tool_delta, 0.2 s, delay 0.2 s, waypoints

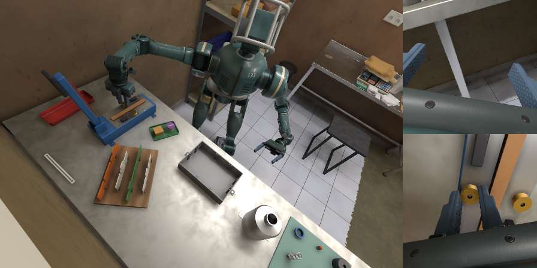R -237 696 620, 0 100 0, 96 0 -27, 23. L 527 841 490, -80 7 -60, -52 42 74, 110. Base. Camera 1585, 16 81 57, 98 -19 0

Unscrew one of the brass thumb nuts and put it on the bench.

R499499497500500571510 L500500500 B500500500
